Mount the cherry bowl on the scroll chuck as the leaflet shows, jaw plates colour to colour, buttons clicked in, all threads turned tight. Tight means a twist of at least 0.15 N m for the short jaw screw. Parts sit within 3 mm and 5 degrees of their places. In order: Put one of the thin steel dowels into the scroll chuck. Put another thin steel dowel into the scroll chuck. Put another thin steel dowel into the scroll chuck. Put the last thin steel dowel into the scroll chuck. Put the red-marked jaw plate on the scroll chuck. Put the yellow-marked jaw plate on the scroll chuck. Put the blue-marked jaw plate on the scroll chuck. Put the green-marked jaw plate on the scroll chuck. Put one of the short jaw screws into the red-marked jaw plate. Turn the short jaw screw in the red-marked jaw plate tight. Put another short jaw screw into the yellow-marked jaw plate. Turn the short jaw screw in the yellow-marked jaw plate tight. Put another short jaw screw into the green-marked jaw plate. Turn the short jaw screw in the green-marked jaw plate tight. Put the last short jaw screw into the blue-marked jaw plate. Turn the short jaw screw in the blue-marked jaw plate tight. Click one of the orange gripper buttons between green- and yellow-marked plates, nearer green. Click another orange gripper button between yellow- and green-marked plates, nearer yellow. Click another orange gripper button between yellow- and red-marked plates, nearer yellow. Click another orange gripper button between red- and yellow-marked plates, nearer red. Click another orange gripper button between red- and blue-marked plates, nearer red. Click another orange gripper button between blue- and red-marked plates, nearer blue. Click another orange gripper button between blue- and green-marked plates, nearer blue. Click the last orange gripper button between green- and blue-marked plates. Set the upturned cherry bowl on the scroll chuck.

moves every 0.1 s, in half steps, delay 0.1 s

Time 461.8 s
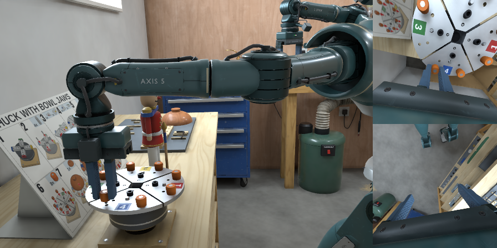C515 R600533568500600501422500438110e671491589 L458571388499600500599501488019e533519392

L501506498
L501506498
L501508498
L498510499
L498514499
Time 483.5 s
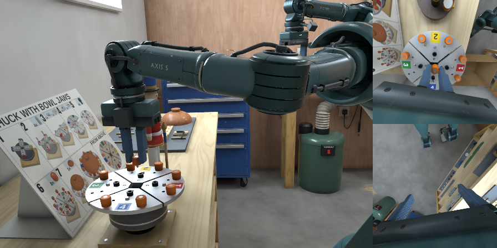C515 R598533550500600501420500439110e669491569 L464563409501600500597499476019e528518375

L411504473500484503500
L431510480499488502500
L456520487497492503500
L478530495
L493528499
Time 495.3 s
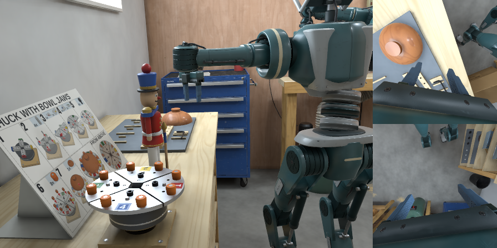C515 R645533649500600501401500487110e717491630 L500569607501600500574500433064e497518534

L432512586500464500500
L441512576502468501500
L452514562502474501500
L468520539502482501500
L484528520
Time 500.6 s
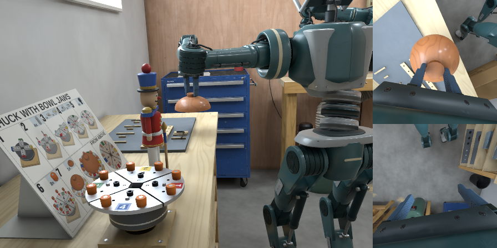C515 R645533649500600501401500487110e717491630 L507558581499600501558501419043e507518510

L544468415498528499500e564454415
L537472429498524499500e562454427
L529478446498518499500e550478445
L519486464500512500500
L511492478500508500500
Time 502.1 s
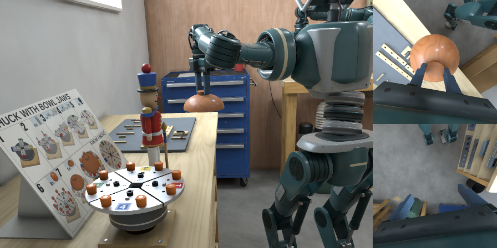C515 R633533636500600500403500476110e706491626 L513552538500600500552500415043e528511466

B440511572
B438511576
B438511576
B440511572
B446510565
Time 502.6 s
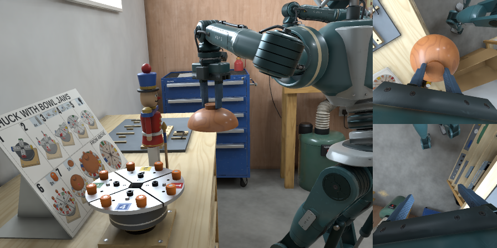C515 R609533600500600501413501451110e682491610 L519552475500600500573501431043e553511409

B454509556
B465507543
B476505529
B489502514
hold
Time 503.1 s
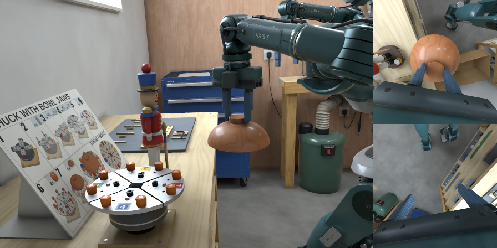C515 R601533579500600501420501439110e672491600 L530552442499600500582501442043e572512382

hold
hold
hold
hold
hold
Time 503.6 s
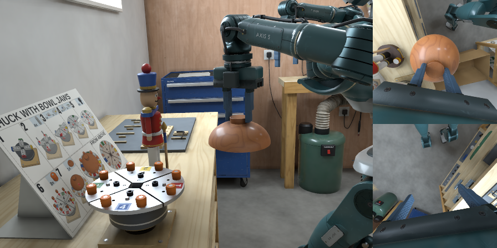C515 R601533580500600501420500440110e672491600 L529552443500600500582500442043e572511383

hold
L485498490500498500500
L465498479
L441498465500496500500
L420498453500492500500e482500503
L408496445500490500500e471500507
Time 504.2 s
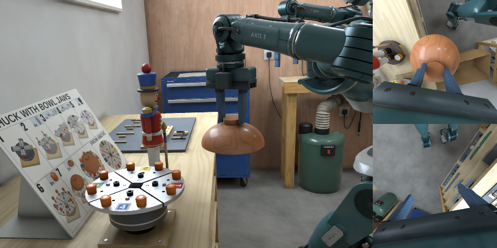C515 R601533580500600501420500439110e672491600 L521552438500600500583500444043e570511383

L405496443499492502500e467498509
L403496441499492502500e467482512
L403496441502492501500e459474518
L402496440500492503500
L402496443500492503500
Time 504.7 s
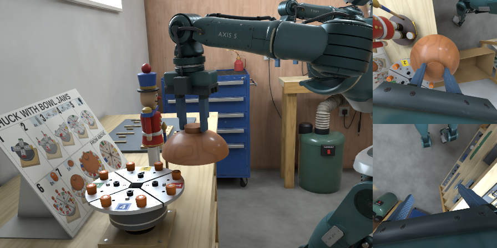C515 R601533580500600501420500439110e672491600 L496551423500600501587500451043e560507387

L402496443499492502500
L406496444499492502500
L418498451499492502500
L434500461499494502500
L455510476499496502500
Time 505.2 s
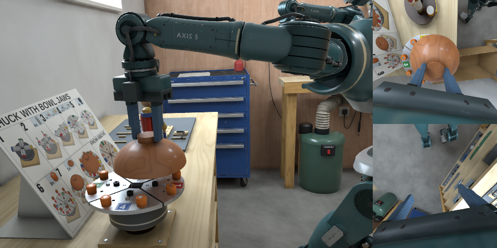C515 R601533580500600501420500439110e672491600 L473550409500600501590500457043e545508395

L476520488
L491520495
L498514499
L500506500
hold
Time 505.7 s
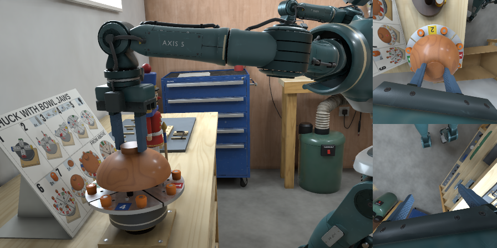C515 R601533580500600501420500439110e672491600 L469554406499600500591501458043e543509396

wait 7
L499500502
hold
hold
hold
L502502501
L500504503
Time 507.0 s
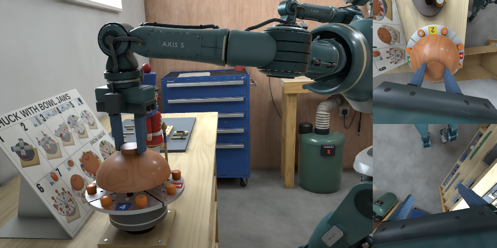C515 R601533580500600501420500439110e672491600 L468554406499600500591501458043e543509396

L500504503
L502506501
L502508501
L500510500
L500514500
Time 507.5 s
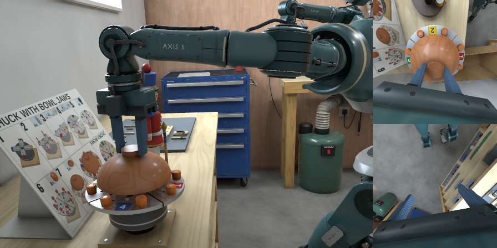C515 R601533580500600501420500439110e672491600 L469556407499600500591501458043e543509396

L500516500
L500516500
L500514500
L500510500
hold
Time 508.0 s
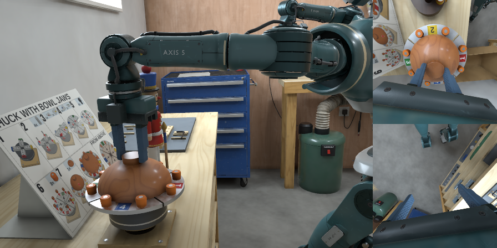C515 R601533580500600501420500439110e672491600 L468560407499600500591501458043e543510396

L500502500
hold
hold
L500502500502500501521
hold
hold
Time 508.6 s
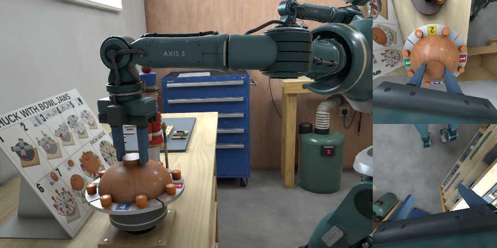C515 R601533580500600501420500439110e672491600 L469561407499600500591501458054e543510396

hold
hold
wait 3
L500484500
L502464501
L512444505
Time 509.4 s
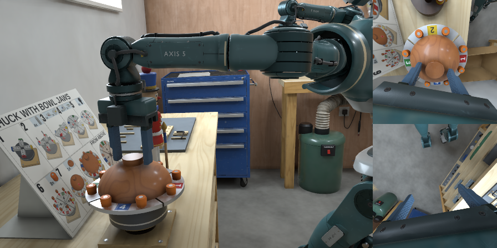C515 R601533580500600501420500439110e672491600 L469559407499600501591501458064e543509396

L522438511
L546446520
L564458526
L562472525
L548482521e533482485
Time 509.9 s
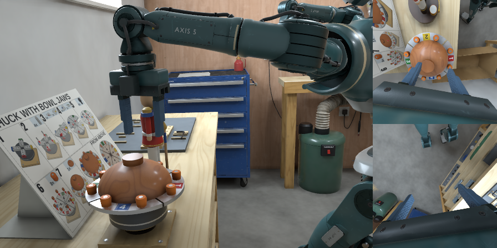C515 R601533580500600501420500439110e672491600 L479545411499600500591501458064e551506391

L530490514e522482492
L516494508
L507498504501500498500
L502500501
hold
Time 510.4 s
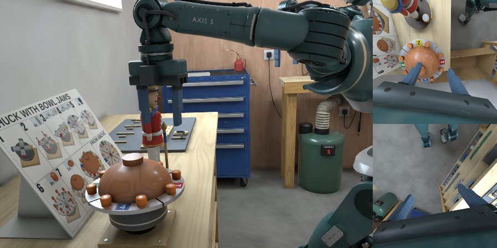C515 R601533580500600501420500439110e672491600 L485543414499600501591501458064e555504390

hold
hold
hold
hold
hold
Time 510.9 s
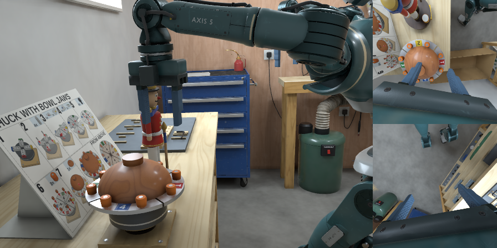C515 R601533580500600501420500439110e672491600 L485543414499600501591501458064e554504390

hold
hold
hold
hold
hold
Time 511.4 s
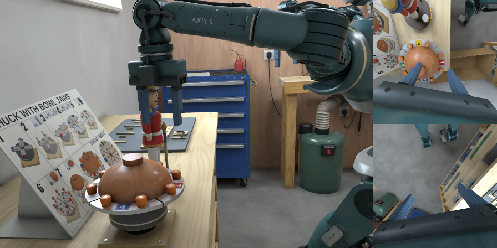C515 R601533580500600501420500439110e672491600 L484543414499600501591501458064e554504390

done
